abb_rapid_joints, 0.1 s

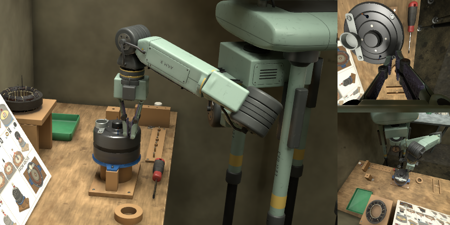R joints -78 107 58 125 57 104 60, 542 55 180, 0 0 -100, -90 44 0, 8. Torso joints 598. Base. Camera 953 1373 768, -34 -87 -36, -94 34 6
MoveAbsJ [-77.7,106.8,58.2,125.0,57.0,104.4,59.5], vmax, fine, tool0;
g_MoveTo 8.0;
Set_torso [598.0];
Set_base [0.0,0.0,0.0];

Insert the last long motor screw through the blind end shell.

MoveAbsJ [-76.7,106.6,58.3,124.7,57.3,104.6,87.4], vmax, fine, tool0;
g_MoveTo 0.0;
Set_torso [597.2];
Set_base [-0.1,0.0,0.0];
